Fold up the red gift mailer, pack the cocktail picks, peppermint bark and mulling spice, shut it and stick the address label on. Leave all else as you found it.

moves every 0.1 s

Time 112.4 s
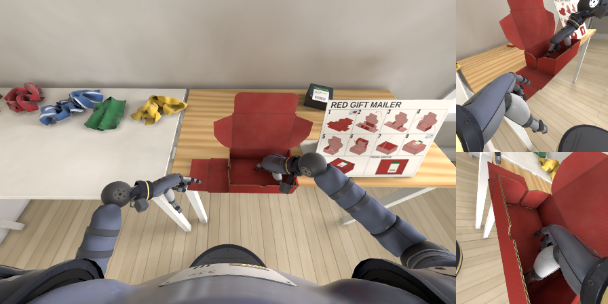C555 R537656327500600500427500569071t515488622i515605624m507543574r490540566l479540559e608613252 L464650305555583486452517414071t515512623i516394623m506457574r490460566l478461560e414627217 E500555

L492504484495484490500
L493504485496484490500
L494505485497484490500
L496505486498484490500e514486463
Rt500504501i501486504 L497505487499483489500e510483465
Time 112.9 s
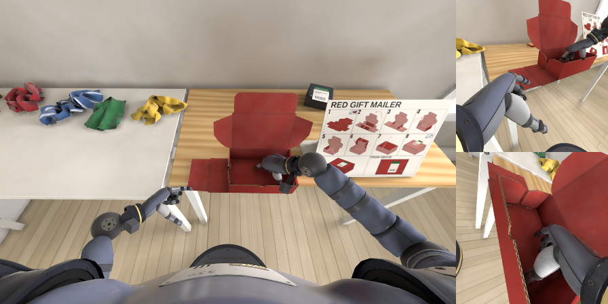C555 R537656327500600500427500569071t515489622i515605624m507543574r490540566l479540559e608613252 L461651297571570501483519403071t515512623i516394623m506457574r490460566l478461560e423622197 E500555

L498505488500484489500e506481468
L499506489500484489500e503481472
L501507491501484489500e501482477
Ri501487503 L503510494502485488500e505487482
L506519499503487488500e513497493
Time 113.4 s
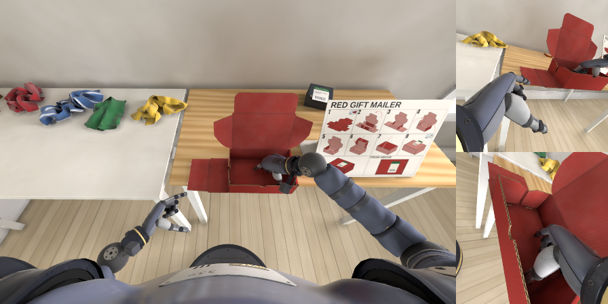C555 R537656327501600500427500568071t515489623i515605624m507543574r490540566l479540559e608613252 L461655292581553524515521403071t515512623i516394623m506457574r490460566l478461560e425613183 E500555

L508529504503489489500e521507503
L509531510503491492500e519513511
L508527514502494494500e510515515
L506517520501497497500e496514518
Ri502486503 L505507523e489511519
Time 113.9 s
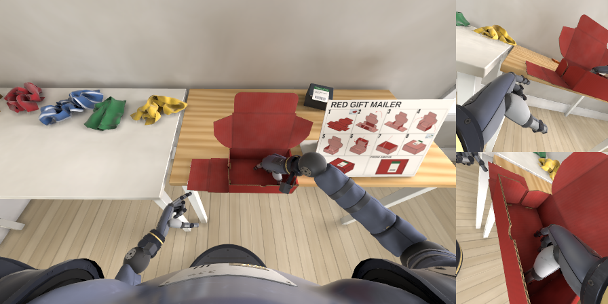C555 R537656327501600500427500568070t515489623i515605624m507543574r490540566l479540559e608613252 L465666299583542536529522407071t515512623i516394623m506457574r490460566l478461560e431618188 E500555

L502497519500501501500
R503511498 L500489511500502502500
L498476505499504503500
Rt500503500 L498467503499507504500
L498466503501511507500
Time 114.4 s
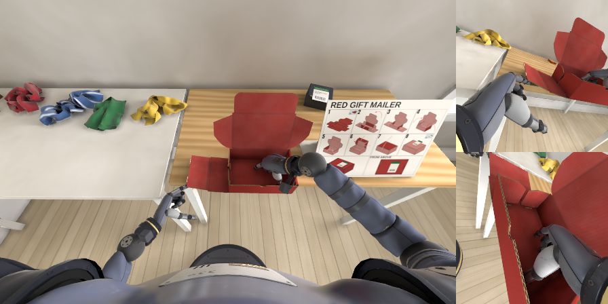C555 R537656327501600500427500568070t515489623i515605624m507543574r490540566l479540559e608613252 L465656303583547529520523405071t515512623i515394623m506457574r490460566l478461560e416617193 E500555

L499471504503513509500
L499477505505515510500e451485525
Rt500504501 L499481505506516509500e461488526
L498486505505517508500e473492525
L498489506505518507500e481496525
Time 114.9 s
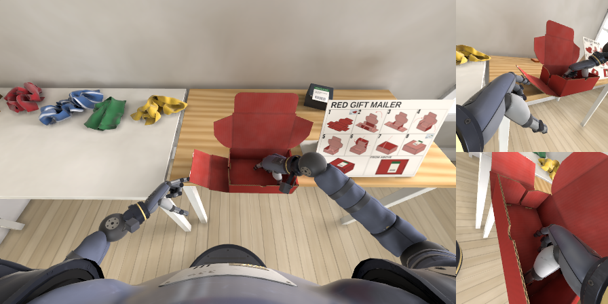C555 R537656327500600500427500568070t515489622i515604624m507543574r490540566l479540559e608613252 L463646304580559510488532406071t515512623i515395623m506457574r490460566l478461560e392610205 E500555

L498491507506518506500i500501500e486500525
L498492507506518505500
Rt500504501 L498493508506518504500i501501500
L498494509506519504500i501502501
Rt500503501 L499495509506518503500i501503501
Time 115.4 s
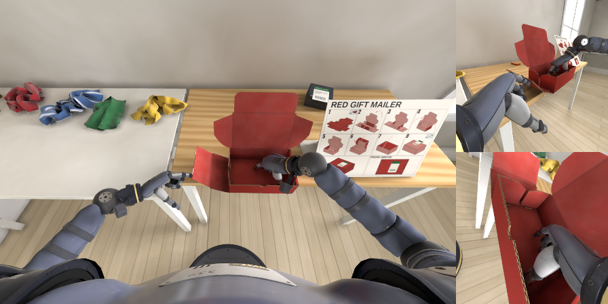C555 R537656327500600500427500568070t515489623i515604624m507543574r490540566l479540559e608613252 L462642307575566491455540420070t515512623i515397624m506457574r490460566l478461560e387610219 E500555

L500496508505516503500i501504501
L501497505503510502500i501504501
Li501503501
Li501503501
Ri501487503
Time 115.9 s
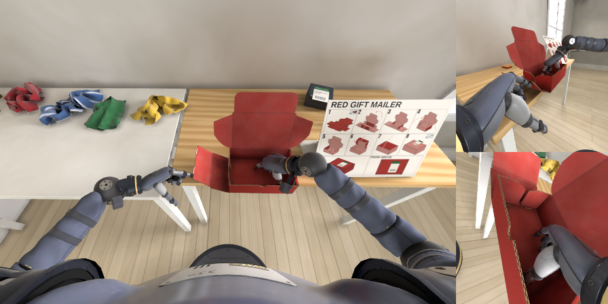C555 R537656327500600500427500568070t515489623i515604624m507543574r490540566l479540559e608613252 L462641308572568485445542428067t515512623i515404626m506457574r490460566l478461560e386611227 E500555

Li501502501
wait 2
L502500502i501500500
Rt501503500
Li501498499
Li500497499
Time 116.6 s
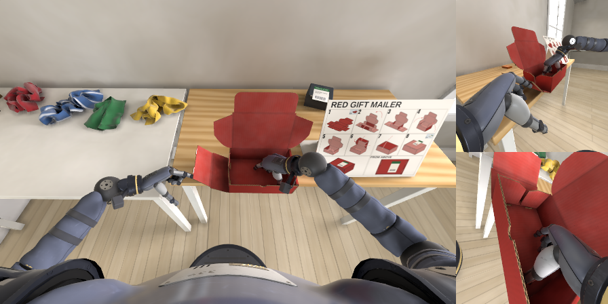C555 R537656327500600500427500568070t515489622i515604624m507543574r490540566l479540559e608612252 L462641308572568485445542427066t515512623i516406626m506457574r490460566l478461560e386611227 E500555

hold
Rt501504501
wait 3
L504495505504504502500t500494502i500501501
L508490510508509504500t500490503i499504501r500500499
L511487514510512505500t500481503i500513501m500500498r500500498l501499498
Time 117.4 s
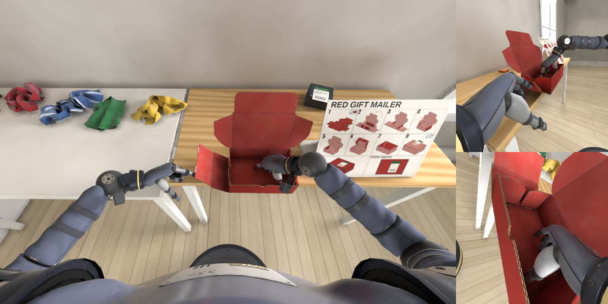C555 R537656327501600500427500568070t515489622i515604624m507543574r490540566l479540559e608612252 L464638311568571484438545436057t515505625i515409627m506457574r490460566l478461560e386611231 E500555

Rt500503501 L513486515511512505500t501469502i501526499m500500497r500500497l501500497
L515487515512513505500t502457497i503538494m500500497r500500497l501500497
L517488514513513504500t502467494i502526494m500500497r500500497l501500497
L518489514513512503500t499519498i498472499m500500502r500500502l500500502
Rt501503500 L518489513513512502500t498538501i497448500m500500502r500500502
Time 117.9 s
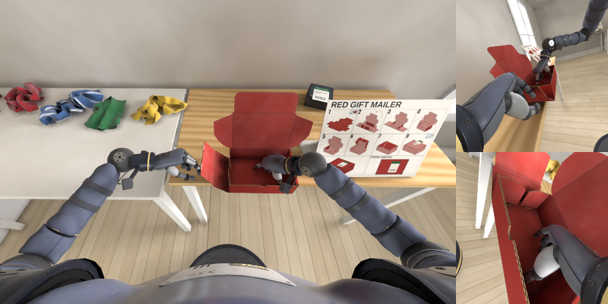C555 R537656327500600500427500568070t515489623i515604624m507543574r490540566l479540559e608612252 L472632318559579487423552463022t516478625i516426626m507457572r490460564l479461557e389614246 E500555

L520491512514512501500i498448496r500500502
L523492512514511500500i500469492m500500502r500500502
L526494511513509499500i501484494l500500501
L527496509511508497500i501495498
L527499507509506496500i500502501
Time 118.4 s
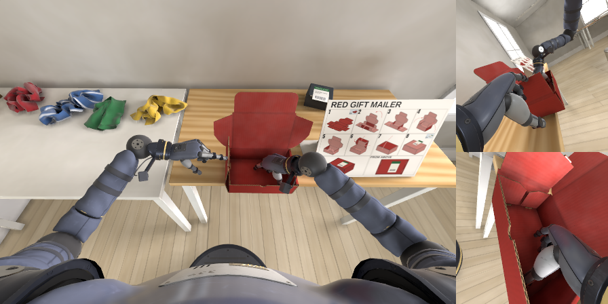C555 R537656327500600500427500568070t515489622i515604624m507543574r490540566l479540559e608612252 L484628323560580495420559491066t515502625i515385619m507457574r490460566l479461560e398618258 E500555

L525500505507504497500i500507503
L516501503504502498500i500510504
L506501502i500512504
L501501501i500513504
Li501514504
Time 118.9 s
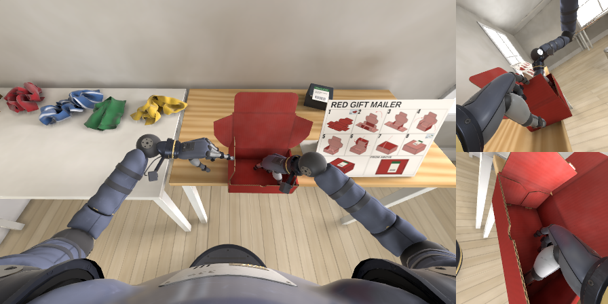C555 R537656327500600500427500568070t515489622i515604624m507543574r490540566l479540559e608612252 L490628324562578498422562496062t515502625i514393622m507457575r490460566l479461560e403620261 E500555

Rt500503501 Li501515504
Li502516503
Li502516503
Li502516503
Li502514502
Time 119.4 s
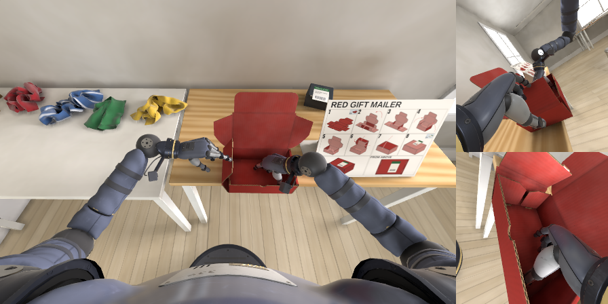C555 R537656327500600500427500568070t515489622i515604624m507543574r490540566l479540559e608612252 L490628324563578498422562496057t515502625i514405625m507457575r490460566l479461560e403620261 E500555

hold
hold
Li502506501
Li502504501
hold
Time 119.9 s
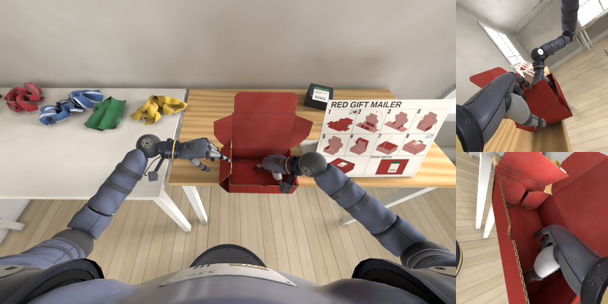C555 R537656327500600500427500568070t515489623i515604624m507543574r490540566l479540559e608612252 L490628324562578498422562496055t515502625i515409626m507457575r490460566l479461560e403620260 E500555

Li502502501
hold
Li502501501
hold
Li502501501
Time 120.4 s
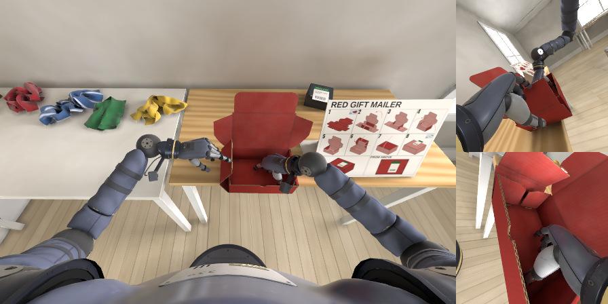C555 R537656327500600500427500568070t515489623i515604624m507543574r490540566l479540559e608612252 L490628324562578498422562495056t515502625i515406626m507457575r490460566l479461560e403620260 E500555

hold
Li502502500
hold
L505506500501501501500t500495500i501498500
L518515501502501501500t500490500i500497500
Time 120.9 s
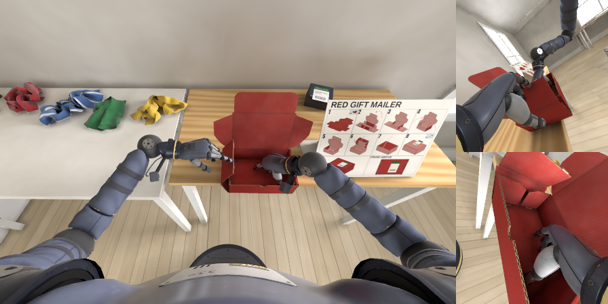C555 R537656327500600500427500568070t515489623i515604624m507543574r490540566l479540559e608612252 L491629324562579499421562497056t515499625i515401625m507457575r490460566l479461560e404620261 E500555

L529522502502502501500t500490500
L531523503502502501500t500491499
L526519503502501502500t500491500i500503501
L518511502501500504500t500490500
L511505502501500507500t500490500
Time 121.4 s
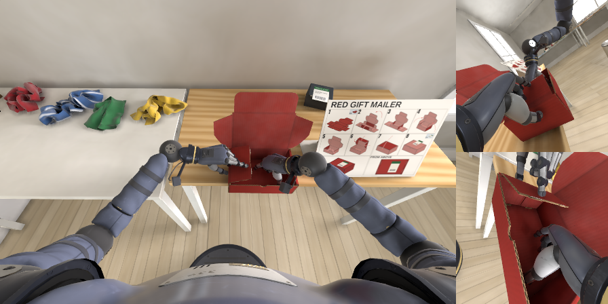C555 R537656327500600500427500568069t515490623i515604624m507543574r490540566l479540559e608612252 L504638325559581500419559500042t515486625i514400625m507457575r490460566l479461560e413624263 E500555

L508503502500500509500t500501500
L507503501500500511500t500495499i501507501m500500499r500500499l500500499
L506504501500500513500m500500498r500500498
L505504501500500514500i501506501m500500497l501499498
L504504501499500514500i500504501r500500498
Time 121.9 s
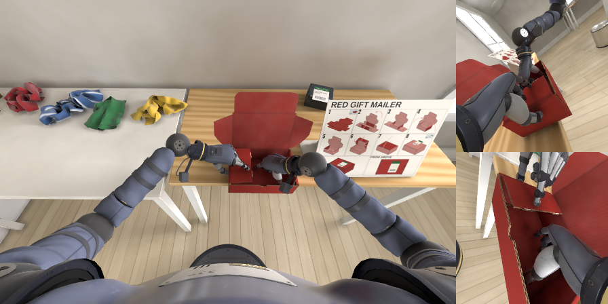C555 R537656327501600500427500568069t515490623i515604624m507543574r490540566l479540559e608612252 L505639325540592500408540500040t515486624i515405626m507457572r490460564l479461558e412620270 E500555

Rt501502500 L504503501499500515500t500495500
L503503501500500515500t500494500i500504501l500500499
Rt501503500 L502503501500500515500
L501503501500500515500i500504501m500500499
Rt501503501 L501503501500500514500t500494499i500506500r500499499
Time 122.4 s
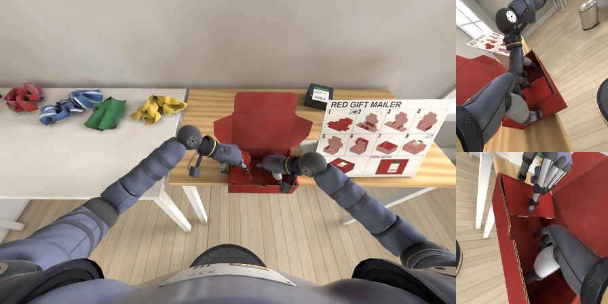C555 R537656327500600500427500568069t515490622i515604624m507543574r490540566l479540559e608612252 L505641325514599500401514500036t515483624i515406627m507457571r490460563l479460557e415616279 E500555

L500502501500500513500t500493499i500507500m500500499
L500501502499500512500t501493499i501508500m500500499l500500499
L500502501499500510500t501491499i501508500r500500499
L500502501500500509500t501490499i501510500m500500499
L500502501500500507500t501489498i501510500r500500499
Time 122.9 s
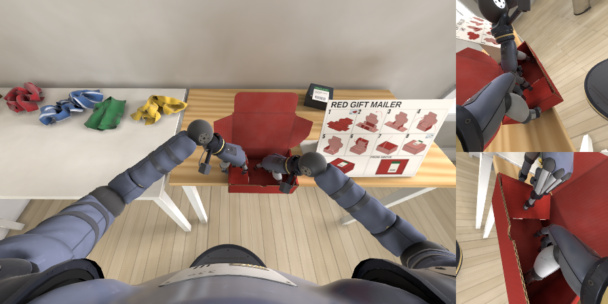C555 R537656327500600500427500568069t515490623i515604624m507543574r490540566l479540559e608612252 L504642325495600500400495500025t515476624i515415627m507457570r490459562l478460556e418613286 E500555

L500501501500500506500t501488497i501511499m500500499l500500499
L500501501500500504500t501487497i501512499
L500501501500500503500t501484496i501514498m500500499r500500499
Lt502480495i501516497
Lt502478495i501516497r500499499l501499499
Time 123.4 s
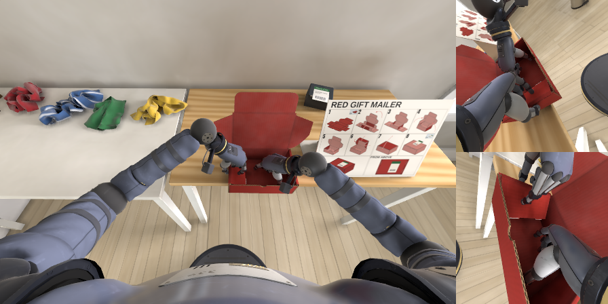C555 R537656327500600500427500568069t515490623i515604624m507543574r490540566l479540559e609612252 L503642325490599500401490500013t515471623i516428625m507457568r490459561l478460555e420612288 E500555

Lt502476493i501514497m500499499
Lt502475492i501512497
Lt502474491i501511497m500500499r500500499
Rt502502500 Lt503473490m500500499l500500499
Lt503475490i501510497m500500498r499500498
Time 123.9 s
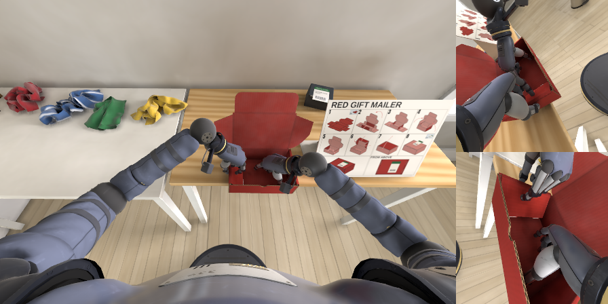C555 R538656327501600500427500568069t515489622i515604624m507543574r490540566l479540559e609612252 L502642325489599500401489500007t515468624i516434624m507456567r490459560l479459554e420612288 E500555

Rt502503500 Lt503474490i501511497m500500498r499499498l500499498
Rt502502500 Lt502479492i500505499m500500497r500499498
L505502501500500501500t501488497i500502500m500500499r500500499l500500499
L505505501500500505500t500498499i501500500m500500501r500501501l500501501
L505508501499500508500t500502500i500499500
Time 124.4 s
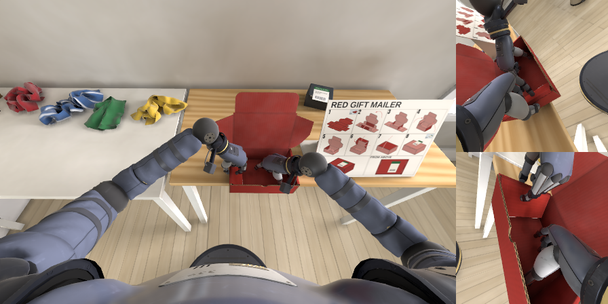C555 R538656327500600501427500568068t516490622i514603624m507543574r490540566l479540559e609612252 L503642325485599501401485500009t515469624i517434623m507456565r490459558l478459553e421611289 E500555

L504511501499500510500t500502500i500497500r500500501
L502511502500500511500t500501499i500496500
Ri502489503 L501510502500500511500t500500499
L500509501500500510500
hold
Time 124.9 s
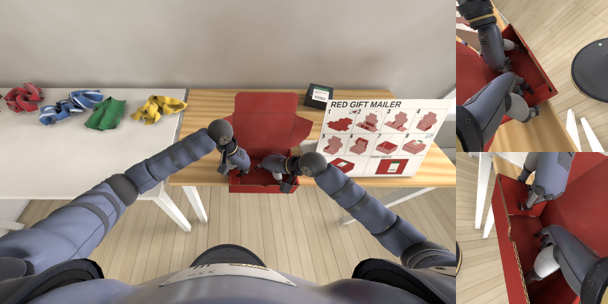C555 R537655327500600500427500568068t516490622i515603624m507543574r490540566l479540559e608612252 L503646325468595500405468500015t515472623i516429623m507456566r490459559l478460553e427609293 E500555

Ri503489503 Lt500498500
hold
Lt501498500i500502500
Li500502501
hold
hold
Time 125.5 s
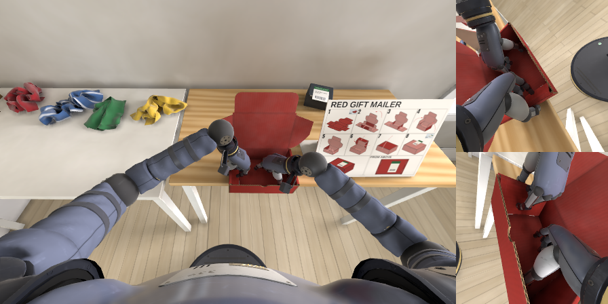C555 R537655327500600501427500569068t517490622i515603625m507543574r490540566l479540559e608612252 L503646325468595500405468500014t516472624i516429624m507456566r490459559l478460553e427609293 E500555

Li500502500
Lt500496499i499503500m500501508r500501507l501501506
Lt500495499i500504500m500501507r500501506l501501505
Lm500500504r500500503
L499501502t500494499i500505499l500500499
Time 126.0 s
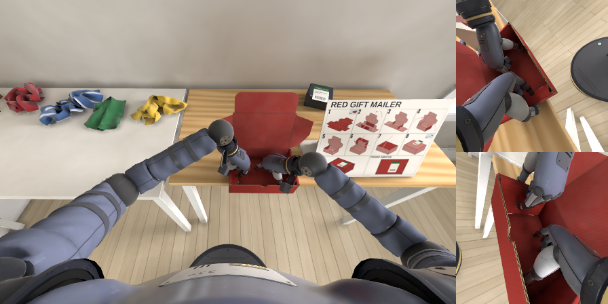C555 R537655327500600501427500569068t517490622i515603625m507543574r490540566l479540559e608612252 L503646325468595500405468500011t516470623i516431625m507457572r490459564l479461558e427609293 E500555

Lt500493499i500506499m500500498r500500498
L499501502t500492498i500508498
Lt501491498i501509498m500500498l500500499
L499500501t500490498i501510498r500500499
Ri502489503 Lt500489497i501511497
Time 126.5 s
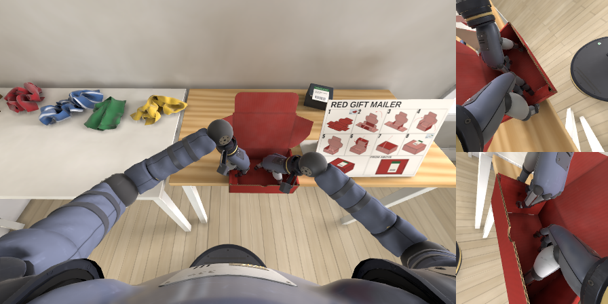C555 R537655327500600501427500569068t517490622i515603625m507543574r490540566l479540559e608612252 L502646325468595500405468500008t515467624i515432625m507457570r490459562l478461556e427609293 E500555

L499499502t501488497i502513497m500500499r500499499l501499499
L499499502t501488496i502515496r500499499
L498498502t501487496i502516496
L499497501t501486495i502518495m500500499r500500499l500500499
hold
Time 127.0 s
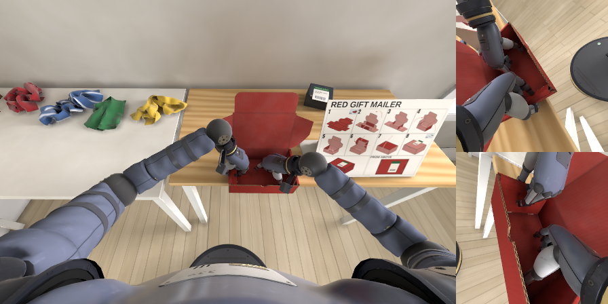C555 R537655327500600501427500569068t517490622i515602625m507543574r490540566l479540559e608612252 L501646325468595500405468500006t516466623i516432625m507457568r490459561l479460555e426609293 E500555

Lt501484494i503520494
hold
Lt501482493i503522493m500499499r500500499l500500499
Lt502481493i503523493
Ri502490502 Lt502479492i503524492m500500499
hold
Lt502477491i503525491m500500499r499499499
Lt502476490i504526490l500499499
Ri502489503 Lt502475489i504527489m500500499r500499499
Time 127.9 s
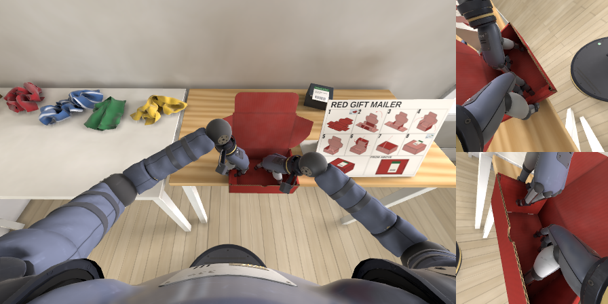C555 R537655327500600501427500569068t517490622i515602624m507543574r490540566l479540559e608612252 L502645325468595500405468500006t516465624i517433625m507456566r490458559l478459554e426609293 E500555

L500498501i503528488
Rt500502501 Lt501474488i501529488m500500499r500500499
L500497500t501473487i500529487
Lt503472487i504528488l501500499
Lt504470486i506528487m500499499r500499499
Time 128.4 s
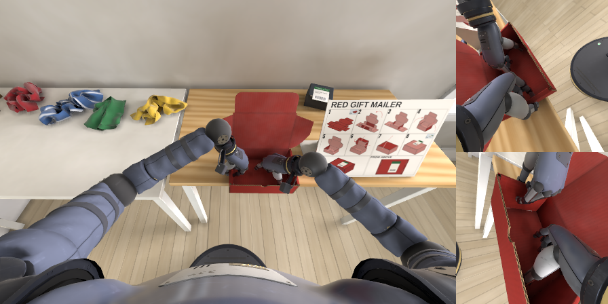C555 R537655327500600501427500569068t516490622i515602625m507543574r490540566l479540559e608612252 L501645325468595500405468500000t516462622i517442622m507456565r490458558l478459553e426609293 E500555

Rt500502500 Lt503471486i504523489
Lt504469484i505524488
Lt504468483i505525487r500500499
Li505526487m500500499l500500499
Lt504467482i505527486
Lt504466481i505528485
hold
L502498501500500500500t503468483i504526487r500499499l500499500
L502499501500500497500t503472486i504522490m500500499
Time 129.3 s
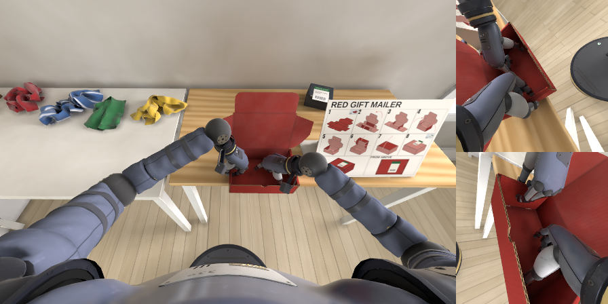C555 R537655327500600501427500569068t516490622i515602625m507543574r490540566l479540559e609612252 L501645325468595500405468500000t516461623i517443623m507455563r490457556l478458551e426609293 E500555

L501501501500500493500t502475489i503519492
L499501501500500488500t502477490i503516493
L498501500499500484500t501479491i501515494
L497501499499500482500t500480491i499514494
L497501501500500481500t502481492i502513495
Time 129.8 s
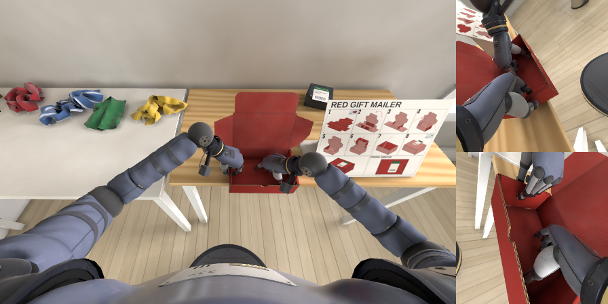C555 R538655327500600501427500569068t516490622i515602625m507543574r490540566l479540559e609612252 L501645325494600500400494500000t516461623i517442624m507455562r490457556l478458551e418613286 E500555

L497502501500500481500t502482493
L498504501500500482500t502483493
L498506501499500486500i501513495
L499508501499500491500i501512495
L500510501t501483493
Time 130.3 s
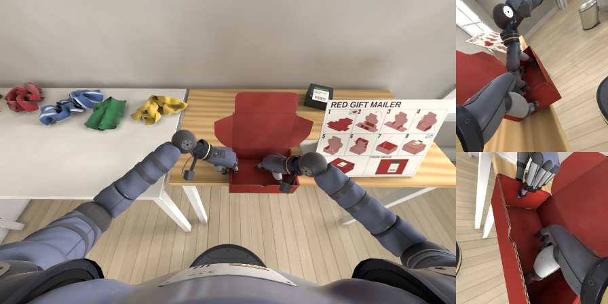C555 R538656327500600501427500569068t516490622i515602625m507543574r490540566l479540559e608613252 L501645325519598501402519500000t516461623i517442624m507454563r490457556l478458551e411616277 E500555

L500514501499500499500
L501518501
L501521501
hold
hold
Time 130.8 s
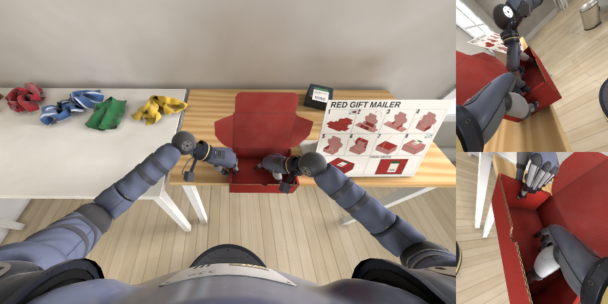C555 R538656328501600501427500569068t515491622i514603624m507543574r490540566l479540559e608613253 L501646326520598502402520501000t516463623i517444623m507453562r490457556l478458551e411617277 E500555

hold
Rt502501501
hold
Ri504489503
Rt502501500
hold
Rt502501500
hold
R502510498t503501500 L500518501
R502507498 L500513501
R502504498 L500509501
R502501498 L501505502
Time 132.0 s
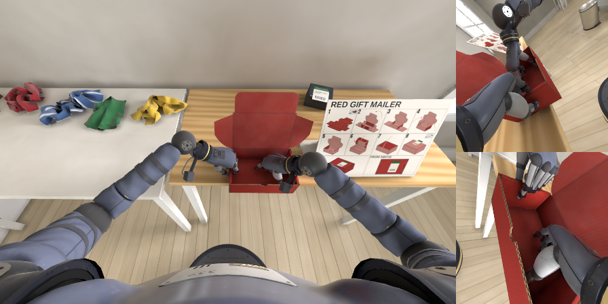C555 R538655327501600500427501569066t518492622i516603625m507543574r490540566l479540559e608612252 L501646325519598501402519501000t516463623i517443623m507453562r490457556l478458551e411617276 E500555

R499500498t498497501 L499503502
R494501499t497496501 L493504502
R485503499 L484504502
R473503499i501496501 L472504501t502483494i502512495
R462504499i500498500 L460505500
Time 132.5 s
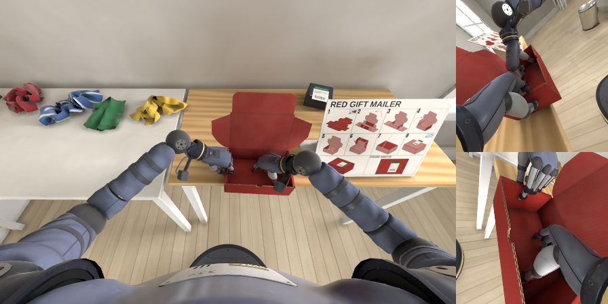C555 R531654326501600499427502569066t516488623i517594627m507543574r490540566l479540559e604615255 L494646325519598501402519501000t515462623i517442624m507454563r490457556l478458551e406615274 E500555

R454504500i500500499 L452505500
R451504500i500502499 L448505500
R450504500i500503499 L447505500
R450504500 L447505500
R449504500i500501500 L447505500
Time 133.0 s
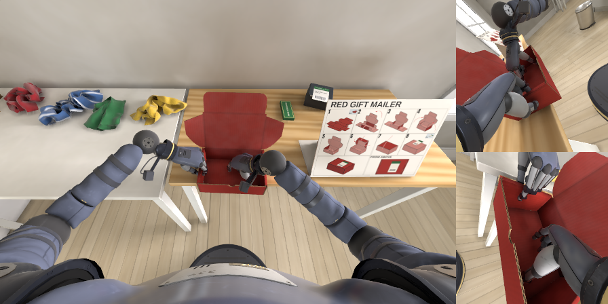C555 R506655326502600499427502568067t516488623i516596626m507543574r490540566l479540559e585623263 L470646326519598501402519500000t515461623i517442624m507454563r490457556l478458551e391609265 E500555

R450504500 L448505499
R454504500i500499501 L451505499
R459504500 L457504499
R467504500 L465504500
R475504500i501499500 L473504500
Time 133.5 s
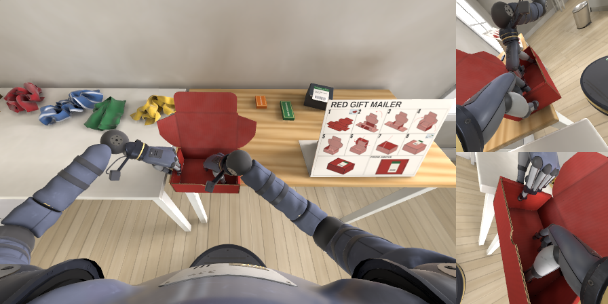C555 R484654327502600499427502568067t516488623i515596626m507543574r490540566l479540559e566626269 L448646326519598501402519500000t516461623i517442624m507454563r490457556l478458551e381602258 E500555

R484504499i501500500 L481504499
R491504500i501501500 L488505499
R496504500i501501500
Ri501502499
hold
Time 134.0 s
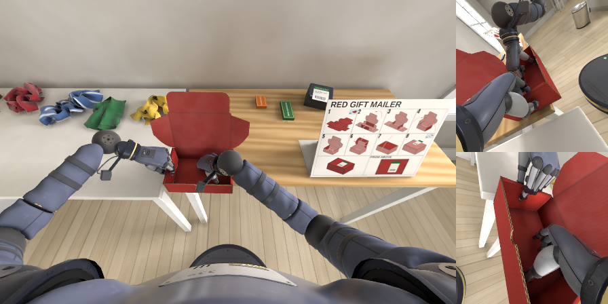C555 R479655326501600499427502568067t516488623i515597626m507543574r490540566l479540559e562626270 L443646326519598501402519500000t516461623i517442624m507454563r490457556l478458551e379601257 E500555

Ri501502499
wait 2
R500503500i501501501 Lt503485494i502514494
Ri502500501
Ri502499500
hold
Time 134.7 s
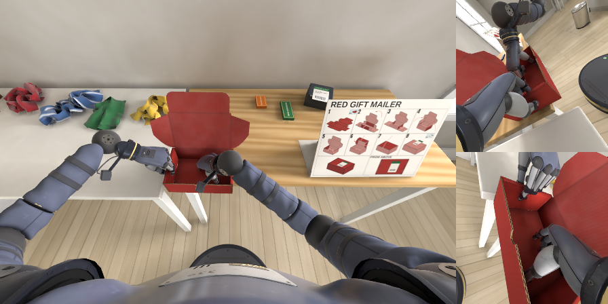C555 R479655326501600499427502568068t516488623i515598626m507543574r490540566l479540559e562626270 L443646326519598501402519500000t516461623i518442624m507454563r490457556l478458551e379601257 E500555

Ri501500500
hold
Ri501499501
hold
Ri501498500
Ri501499500
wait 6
Ri501498501
hold
hold
hold
Ri501499500
Ri501500500
hold
Ri501501500
hold
hold
Ri501501499
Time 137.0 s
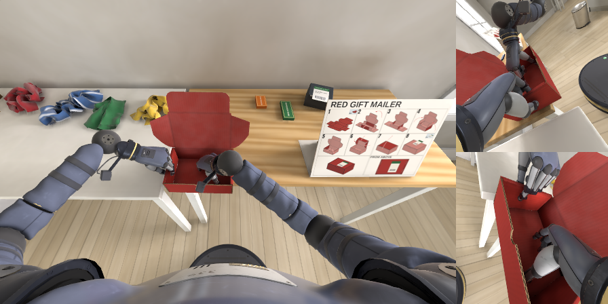C555 R479655326501600499427502568068t516488623i515598626m507543574r490540566l479540559e561626270 L443646326519598501402519500000t516461623i518442624m507454563r490457556l478458551e379601257 E500555

Ri501502499
hold
Ri501501500
Ri501500500
hold
R500504500i501499501 L498504499t502491497i500509497
R500506500i501498501 L498502500499500503500t500498500i500502500m500500501
R500509500i501498501 L498500500499501505500t500501500i500499500m500500501
R501511500 L499498499499501506500t500503500i501498500m500499500
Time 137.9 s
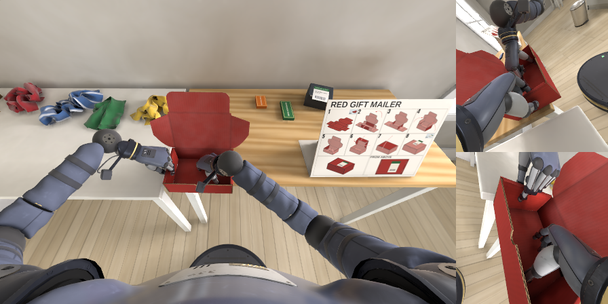C555 R479655327501600500427501568067t516488623i515597626m507543574r490540566l479540559e562627270 L442645326516599501401515501000t516462624i517440625m507454563r490457556l478458551e379600258 E500555

R502513500i501499500 L500495499499500506500t500504500i501498500m500500499
R502513500 L501491499499500507500t500509500i500494500m500501501r500501501l500501501
R502514500i501500500 L501487499499499508500t500518501i499482501m500501505r500500503l500500503
Ri502500500 L501483499500497507500t499525501i498475501m500501506r500501504l500501504
L503480498500496505500t499528501i498472501m499500506l501502506
